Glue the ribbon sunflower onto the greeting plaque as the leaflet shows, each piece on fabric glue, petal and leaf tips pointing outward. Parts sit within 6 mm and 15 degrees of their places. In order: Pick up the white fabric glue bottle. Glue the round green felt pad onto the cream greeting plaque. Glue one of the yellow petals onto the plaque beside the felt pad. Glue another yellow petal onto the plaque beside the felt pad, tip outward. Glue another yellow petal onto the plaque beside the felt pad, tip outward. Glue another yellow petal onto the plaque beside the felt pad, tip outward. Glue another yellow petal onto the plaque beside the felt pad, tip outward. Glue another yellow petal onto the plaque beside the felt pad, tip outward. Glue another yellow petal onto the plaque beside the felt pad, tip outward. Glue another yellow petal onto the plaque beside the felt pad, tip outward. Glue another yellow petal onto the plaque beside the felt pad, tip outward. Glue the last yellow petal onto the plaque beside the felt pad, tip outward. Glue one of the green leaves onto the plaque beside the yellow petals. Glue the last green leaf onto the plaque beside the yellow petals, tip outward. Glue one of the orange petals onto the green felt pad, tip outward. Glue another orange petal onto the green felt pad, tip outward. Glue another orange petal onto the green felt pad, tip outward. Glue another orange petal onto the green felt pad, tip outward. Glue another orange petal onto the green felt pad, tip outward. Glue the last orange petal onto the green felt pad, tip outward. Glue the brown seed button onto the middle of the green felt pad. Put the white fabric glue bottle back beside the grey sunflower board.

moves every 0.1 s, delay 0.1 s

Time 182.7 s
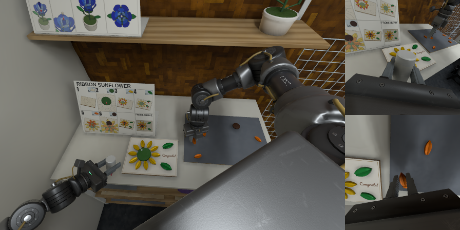C552 R525679349501600500596499527019e578574357 L441663315556542571579500438037e377622209 E471551

R441500485500495500500
R441500486500495500500
R441501488500495501500
R439503491500495501500
R439504495500495500500
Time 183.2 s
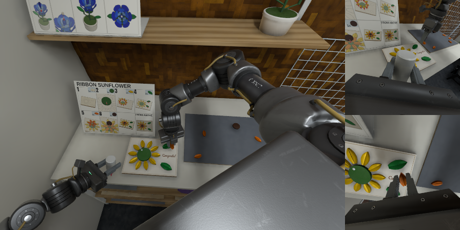C552 R497680343500600500594500535019e549578358 L441664315556542571579500438037e377622209 E471551

R438505498500495500500
R440507501500495500500
R442508504501495501500e446503480
R450507505501495501500
R460505505501496501500
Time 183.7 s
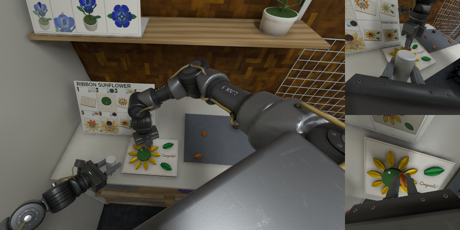C552 R468683343501600500591499542019e521581351 L441664315556542571579500438037e377622209 E471551

R477503503
hold
R500500501500500500500
hold
hold
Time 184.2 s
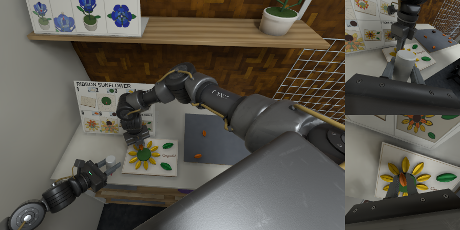C552 R460684344500600500590500545019e511582346 L441663315556542571579500438037e377622209 E471551

R500507500
R500513501
R501515501
R500511501
R500506500
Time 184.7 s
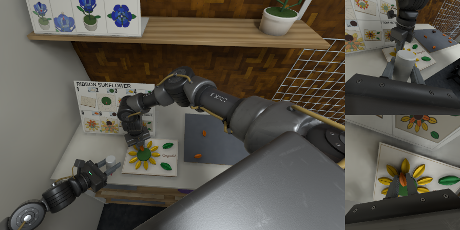C552 R460688344500600500590500545019e510584344 L441663315556542571579500438037e377622209 E471551

R500502499500500500510
R500501499500500500505
hold
hold
R501498500
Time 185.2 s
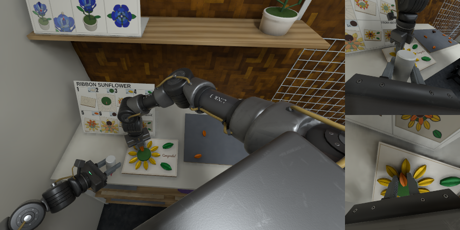C552 R460689344500600500589500545024e510585343 L441663315556542571579500438037e377622209 E471551

R503486500
R507474500500501500500
R524473498500504500500
R544480497500507500514 L501500501
R559490498500509500500 L506500506
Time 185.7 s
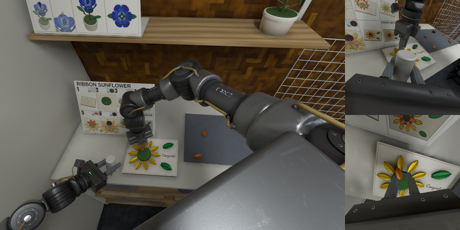C552 R466681344500600500591499542024e515581348 L441663315556542571579500438037e377622209 E471551

R563495502500510500500 L513500512
R563500507499510500500e558496516 L521501520
R562500513499510500500 L526501526
R560500519500509500500 L529501531
R559500522500509500500 L531501531
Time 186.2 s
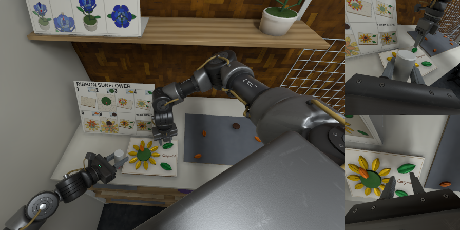C552 R495679347500600500596500526038e543578357 L449664324556542571578500438037e382625217 E471551

R559501525500510499500 L532501532
R558502526499510499500 L532502531
R556504527500510500500 L531503531
R556506527500509500500e548493493 L530504531e526502534
R557508527500509500500e544494492 L530505531e527501534
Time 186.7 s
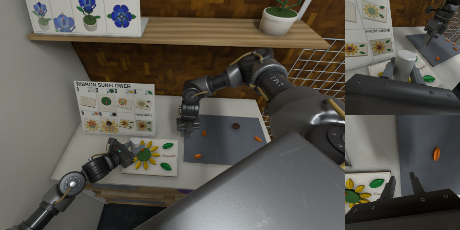C552 R523681359500600500599500510038e570576358 L464665339556542571578500438037e394630233 E471551

R556509525500509500500 L529508529
R549509521500508500500 L524508523
R539507516500507500500 L517506516
R521504509 L508503508
R508501503
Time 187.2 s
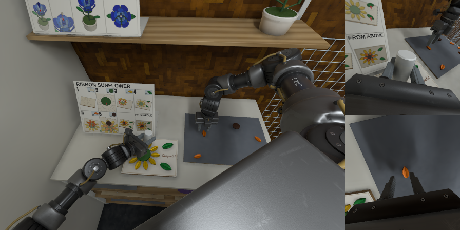C552 R545685369500600500600500497038e588574353 L475669351556542571579500438037e406630245 E471551

L499500500
hold
hold
R501513500 L502506501
R500524501500499500500 L502511502
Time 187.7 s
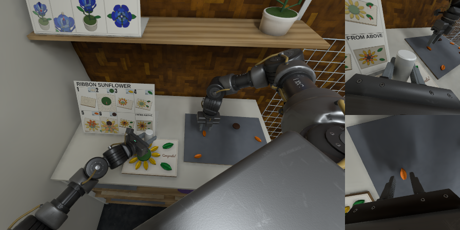C552 R547685370500600500600500497038e589574353 L476669351556542571579500438037e407630247 E471551

R500524500 L501513501
R499514501501499500500 L500509501
L500505500
R500501499
hold
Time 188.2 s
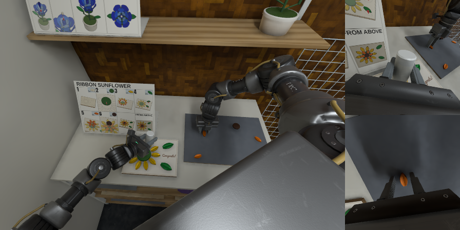C552 R547693370500600501600500498038e587579353 L477673352556542571579500438037e410631247 E471551

R500500500500500500472
hold
R500500500
hold
hold
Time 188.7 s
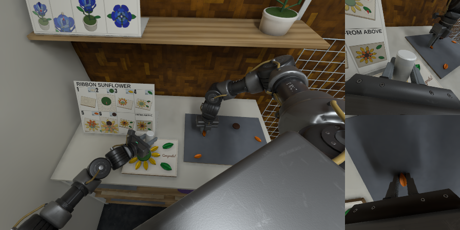C552 R547693370500600501600500498020e587579353 L477673352556542571578500438037e410631247 E471551

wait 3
R500487500 L499491498
R497475499500501500500 L496481495
R485465496500505500500 L487476484
R471466490499508500500e489484508 L477481471
R456476486500511500500e474492511 L469489461
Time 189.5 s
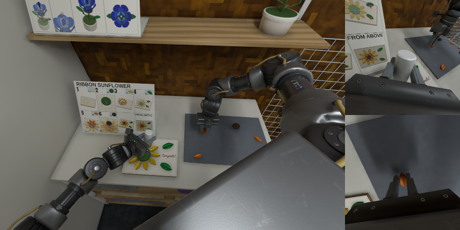C552 R545685369500600501600500496020e588575353 L475668349556543571579500438037e405630245 E471551

R448490482500511499500e462502511 L466494458
R445499478500511499500e457510509 L466498458
R447501475499511500500e456511507 L467498458
R448501471500511501500 L468498458
R449501469500511500500 L469497459
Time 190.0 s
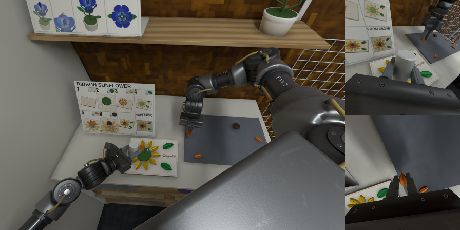C552 R522679360501600500598499478020e572576357 L460665330556542571579500438037e390629225 E471551

R448501469500511500500 L474497465
R447503472500512500500 L479498474e481488475
R446505478500512500500 L488500486
R445506483500511500500
R443507488500511500500 L501500500
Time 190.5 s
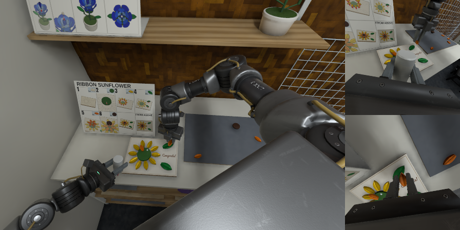C552 R497680347501600501591500459020e549582357 L448663315556542571579500438037e380624211 E471551

R443507492500511500500e445508485
R451507495500510501500e452506485
R462505497501507501500
R479503499501504501500
L501500500
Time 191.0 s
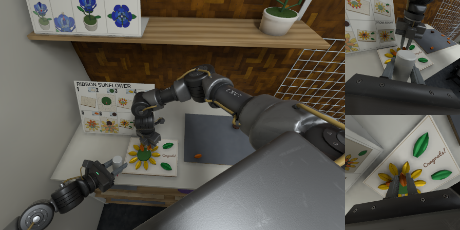C552 R472684343501600500583500445020e525586350 L448664315556542571579500438037e380624211 E471551

hold
hold
hold
R499507501
R499514502
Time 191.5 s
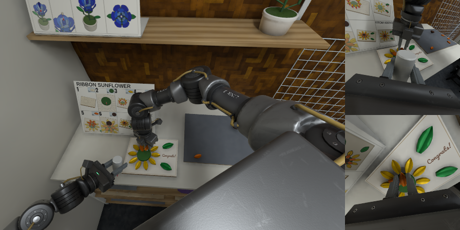C552 R470684343500600501583500444020e523587349 L448664315556542571579500438037e380624210 E471551

R500516501
R500511501500500500500
R500505500
R500502500500500500510
R500502500500500500505
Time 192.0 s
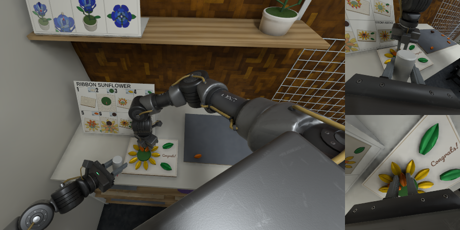C552 R470689344500600500583500444020e522590348 L448664315556542571579500438037e380624210 E471551

hold
hold
hold
hold
R500498499
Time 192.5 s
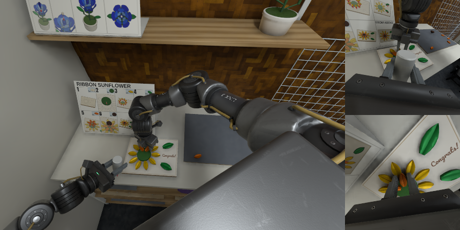C552 R470690344500600500583500444024e522590348 L448664315556542571579500438037e380624210 E471551

R501486499
R506475499
R523473500500499500500
R543479500500497500514
R557489500500496500500 L503500503
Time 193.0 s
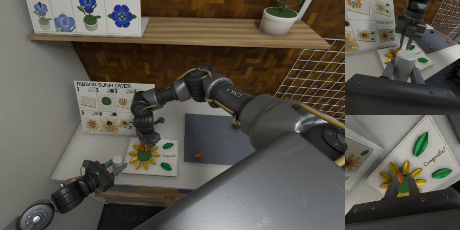C552 R475681344500600501583500445025e527586351 L448664315556542571579500438037e380624211 E471551

R561495500500496500500 L505500507
R562500501499496499500e556493510 L508500513
R562500502499495499500 L510501518
R561500502499495500500 L512502522
R561500502500496500500 L514502524
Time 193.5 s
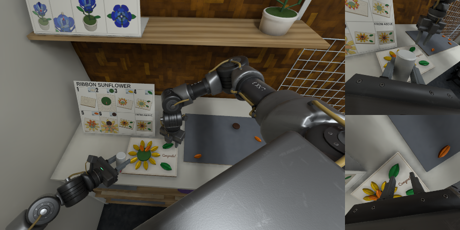C552 R504679344500600500587500451039e553582357 L451664320556542571578500438037e382626215 E471551

R562500503500496500500 L515501525
R563500503500496500500 L516502525
R562500503500496500500 L515503526
R561500502500496500500 L515504525
R561499501500495500500e556485481 L514505525
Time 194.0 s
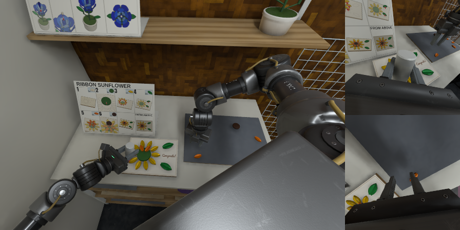C552 R534679345500600501590500457039e583579354 L458665333556542571578500438037e389628227 E471551

R561500499500495500500 L514505524
R562500498500496500500 L513505523
R562500496500496500500 L512506520
R561501494500496500500 L509504515
R560502491500496500500 L506503510
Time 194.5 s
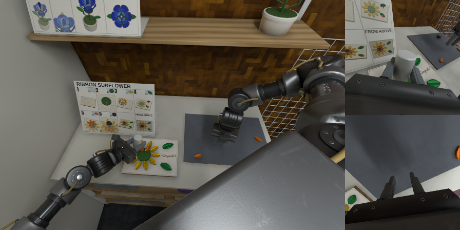C552 R563679344500600501593500464039e610572342 L464668344556542571578500438037e397629238 E471551

R559504488500496500500 L502502505
R559506486500496500500
R558508483500496500500
R557509481500496500500 L500500499
R548508483500496500500
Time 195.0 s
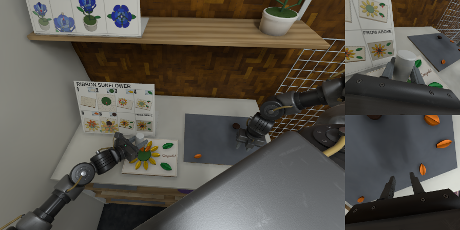C552 R592682338500600500596500471039e629565326 L465669346556542571579500438037e400629240 E471551

R538506486500497499500
R521504492
R508501497
hold
hold
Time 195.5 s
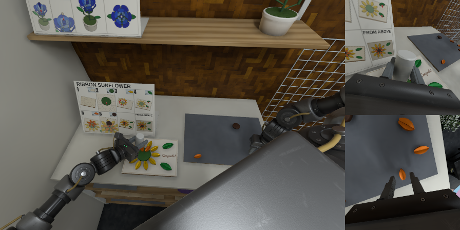C552 R605685333501600500597499474039e634562319 L466669346556542571579500438037e400629240 E471551

hold
R499513500 L501506503
R498524501 L503512506
R498525500 L503514506
R499515501 L502510503
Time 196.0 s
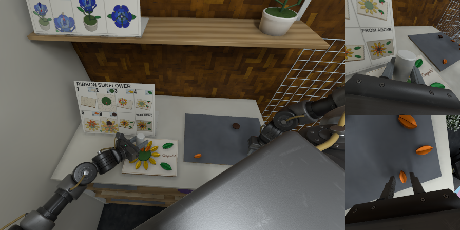C552 R605690334501600500597499474039e632565321 L466672347556542571578500438037e401630242 E471551

hold
R500501499 L499502498
hold
R499500500500500500472
hold
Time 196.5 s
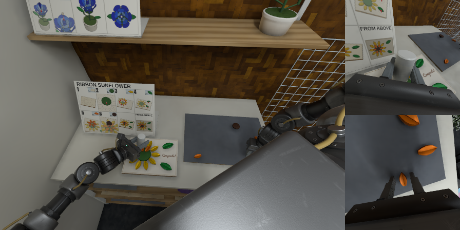C552 R604693334501600500596499474039e631567323 L466673348556542571579500438037e402630242 E471551

hold
hold
hold
hold
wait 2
R500487500 L498492499
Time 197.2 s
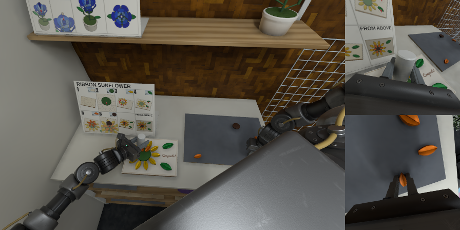C552 R604693334501600500596499474020e631567323 L466673348556542571579500438037e402630242 E471551

R498474501500498500500 L494482497
R486464507500492500500 L481477490
R472466512500485500500 L468482481
R457477518500482500500 L457489476e464489475
R448490521500480500500e477511529 L453494475
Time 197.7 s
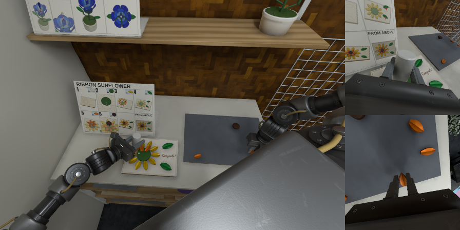C552 R599682336500600500599500483020e633562320 L460667344556543571579500438037e395628238 E471551

R443499521499480500500 L453497474
R443501520500480500500 L453498475
R442501515500481500500 L454498474
R442500510500481500500 L455497474
R440499506500481500500 L462497478
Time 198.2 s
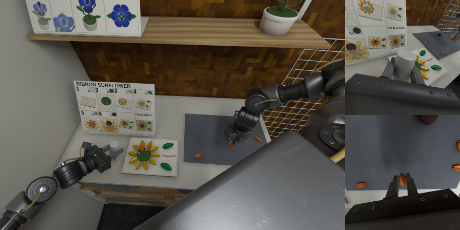C552 R574679345500600500599500516020e619568335 L438665331556542571579500438037e380622223 E471551

R441500504500481500500 L471498484
R440500502500481500500 L484500492
R440501500500481500500e442509528
R441500497500481500500e441508524 L500500500
R441500494500481500500
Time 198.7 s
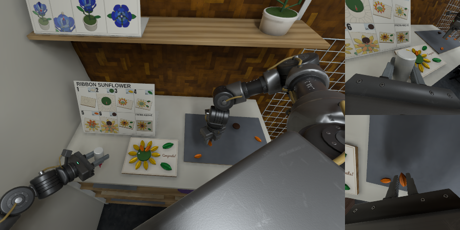C552 R545679347500600500589500546020e595575350 L426664325556542571579500438037e374618216 E471551

R441500492500481500500
R441500491500481500500
R441500491500480500500
R441500490500480500500
R441500490500481500500
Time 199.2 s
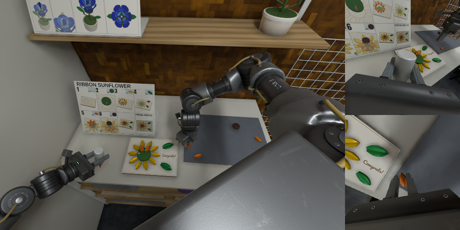C552 R516680344500600500569500572020e567579357 L426664325556542571579500438037e374618216 E471551

R441500489500481500500e437501498
R441501490500481500500
R441502490500481500500
R442504491500481500500
R441505492500481501500
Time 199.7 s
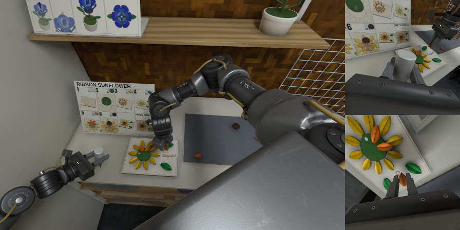C552 R488680339501600500543500591020e537581356 L426664325556542571579500438037e374618216 E471551

R441507494500481501500
R442508495501481501500
R450507496501483500500
R462505497501487500500
R479503499500493500500
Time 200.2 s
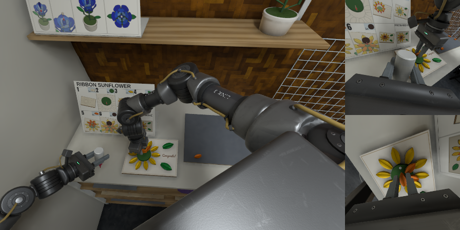C552 R460683336501600500512500599020e511582345 L426664325556542571579500438037e374618216 E471551

hold
hold
R500500500
hold
hold
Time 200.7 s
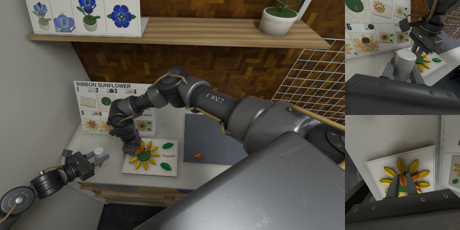C552 R454684336501600500506500600020e505583342 L426664325556542571579500438037e374618216 E471551

R500507500
R500514501
R500515501
R500511501
R500506500
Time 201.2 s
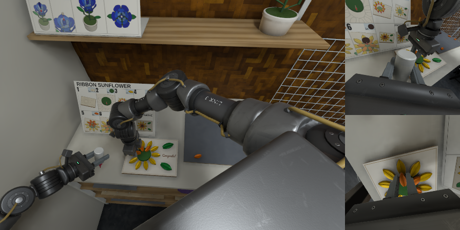C552 R454688336501600500506500600020e504585340 L426664325556542571579500438037e374618216 E471551

R500502500500500500510
R500502500500500501505
hold
hold
hold
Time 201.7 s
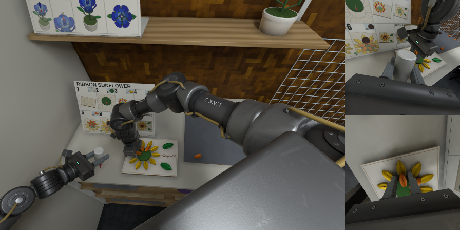C552 R454690336500600500506500600029e504586340 L426664325556542571579500438037e374618216 E471551

hold
R501498500
R502487500
R506475501
R523472504
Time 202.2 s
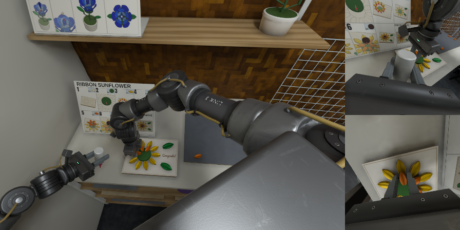C552 R455687336500600500506500600025e505585340 L426664325556542571579500438037e374618216 E471551

R542479506500501499514 L502500500
R556489509 L508500502
R561495510499502500500 L516500506
R562499509499502500500e556494522 L526500510
R562500508e555493518 L534501513
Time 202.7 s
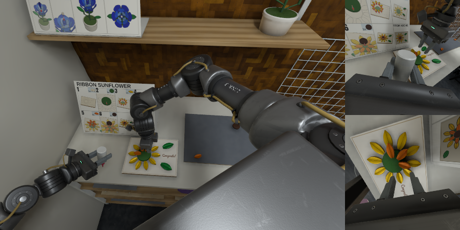C552 R476680340500600501508499600039e524579352 L429664326556542571579500438037e375619217 E471551

R561500507500502500500 L540501515
R561500507 L540501516
R561500506500502500500 L541501516
R562500506 L541501516e522510522
R562500505500502499500 L542501515
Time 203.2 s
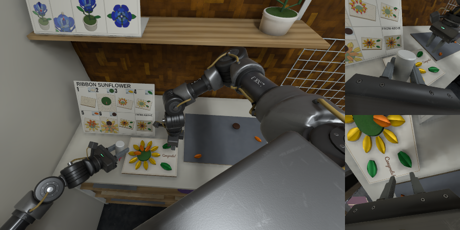C552 R506679343500600501511499599039e551576359 L448665334556542571579500438037e385625226 E471551

R561500504 L540501516
R561500503500502500500 L541503515
R562500503499502500500 L541504516
R561499502 L540506515
R562500501500502500500e557488481 L538507514
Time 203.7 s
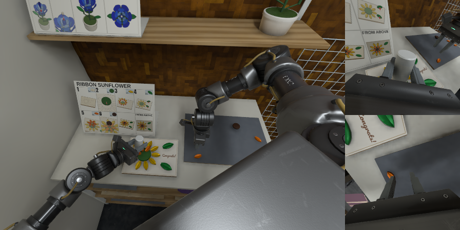C552 R536679345500600500514500599039e581573356 L468666342556542571578500438037e397630236 E471551

R561500501e556488477 L530507511
R561499501500502500500e555488473 L522506508
R561499499 L511504504
R561499499500502500500
R562500498
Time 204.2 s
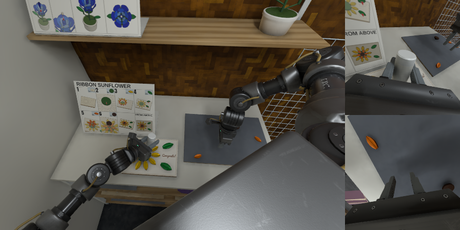C552 R565679345500600500516500599039e608568344 L479669346556542571579500438037e408633242 E471551

R562500498500502500500
R562501497500502500500
R561502497500502500500
R561504496500502499500
R561506495
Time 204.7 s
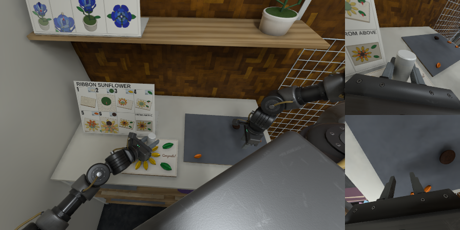C552 R595680344500600500519500598039e628563327 L479669346556542571579500438037e408633243 E471551

R561508494500502500500
R558509495
R550508495501501500500
R540507496501501499500
R523504498
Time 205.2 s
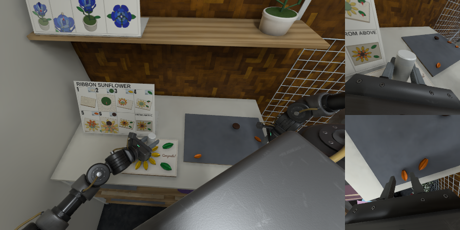C552 R622684342500600500521500598039e636559316 L479669346556542571579500438037e408633243 E471551

R509501500
R501499500500500500500
hold
hold
R499513500 L501505499
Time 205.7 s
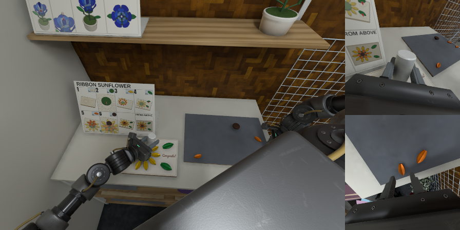C552 R626684341501600500522499598039e637559315 L479669346556542571579500438037e408633242 E471551

R499525500500499500500 L501510499
R499525499 L501512500
R500515500 L500509501
hold
hold
